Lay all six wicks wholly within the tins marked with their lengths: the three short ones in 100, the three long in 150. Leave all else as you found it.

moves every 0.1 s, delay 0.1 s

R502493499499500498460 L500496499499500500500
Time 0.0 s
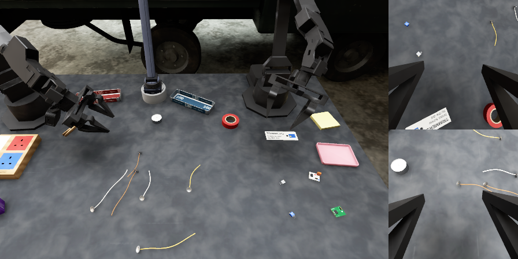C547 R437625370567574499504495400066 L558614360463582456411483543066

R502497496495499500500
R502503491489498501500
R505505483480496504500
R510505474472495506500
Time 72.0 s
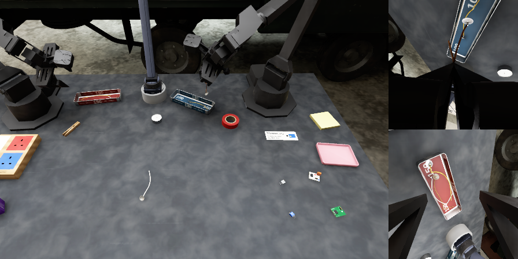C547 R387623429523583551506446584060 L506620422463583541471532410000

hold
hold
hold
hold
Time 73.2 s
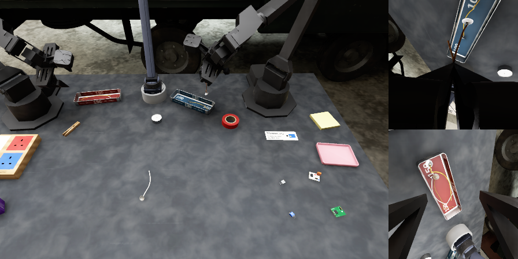C547 R387623429523583551506446584060 L506620422463583541471532410000

hold
hold
hold
hold
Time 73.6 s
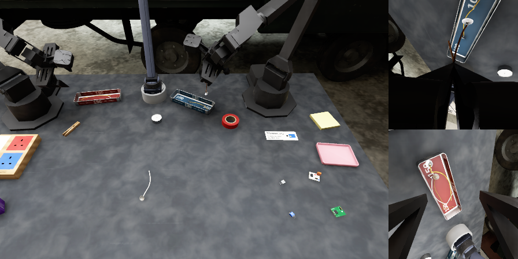C547 R387623429523583551506446584060 L506620422463583541471532410000

hold
hold
hold
hold
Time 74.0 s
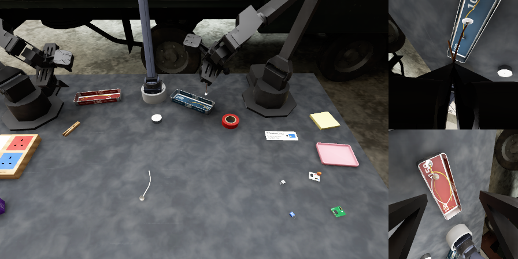C547 R387623429523583551506446584060 L506620423463583541471532410000

hold
hold
hold
L492512499500500501500
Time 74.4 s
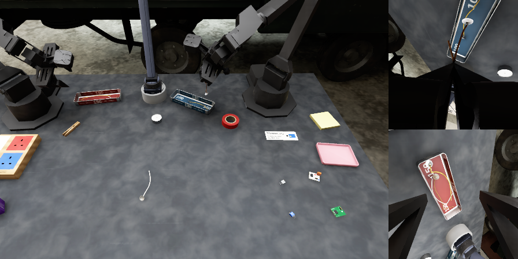C547 R387623429523583551506446584060 L506620423463583541471532410000

L486529497501500500500
L485543498
L489547500
L491545505
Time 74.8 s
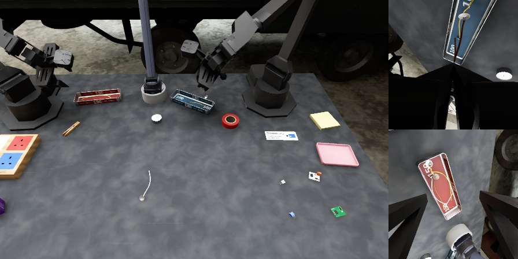C547 R387623429523583551506446584060 L503628422463583542471532410000

L489543511
L481537517500500501500
L473532522499500502500
L472529523
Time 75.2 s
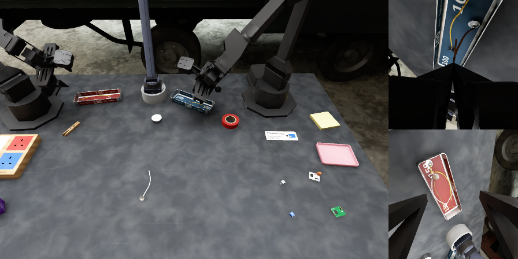C547 R387623429523583551506446584060 L500639424463583542471532410000

L475527523
L479522518
L482514513500499501500
L486507507
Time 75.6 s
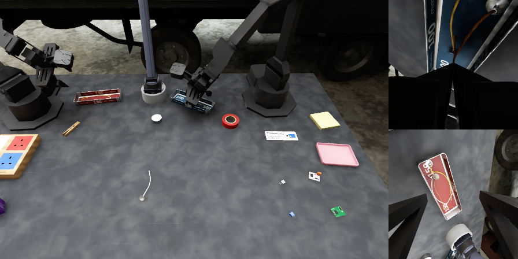C547 R387623429523583551506446584060 L492649431462583542470532410000

hold
hold
hold
L494496499
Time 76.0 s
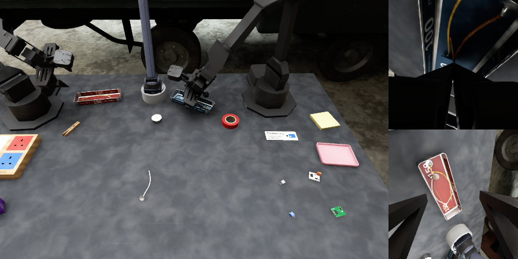C547 R387623429523583551506446584060 L491651433462583541471532410000

L494496499500500502514
hold
hold
hold
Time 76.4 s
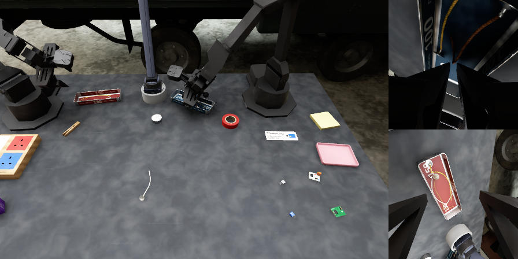C547 R387623429523583551506446584060 L491651433462583542471532410014

hold
hold
hold
hold
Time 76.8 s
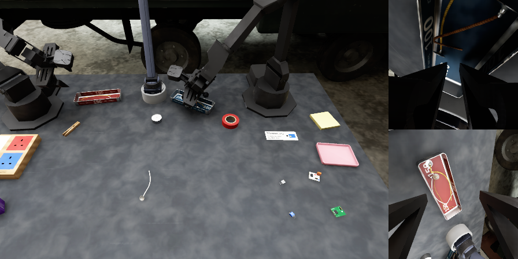C547 R387623429523583551506446584060 L490651433462583542471532410014

hold
hold
hold
hold
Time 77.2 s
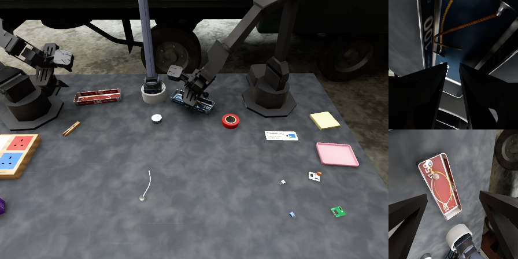C547 R387623429523583551506446584060 L490651433462583542471532410014

hold
hold
hold
hold
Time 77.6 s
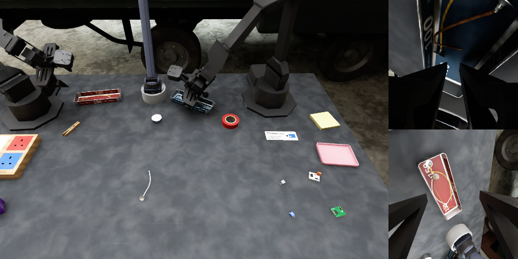C547 R387623429523583551506446584060 L490651433462583542471532410014

hold
hold
hold
hold
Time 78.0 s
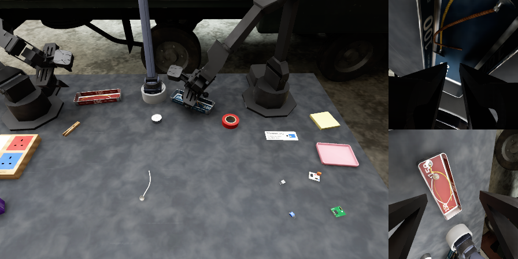C547 R387623429523583551506446584060 L490651433462583542471532410014

hold
hold
hold
hold
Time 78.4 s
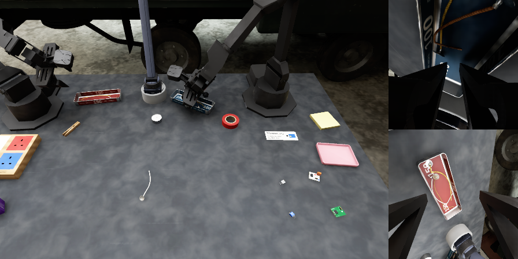C547 R387623429523583551506446584060 L490651433462583542471532410014

hold
hold
hold
hold
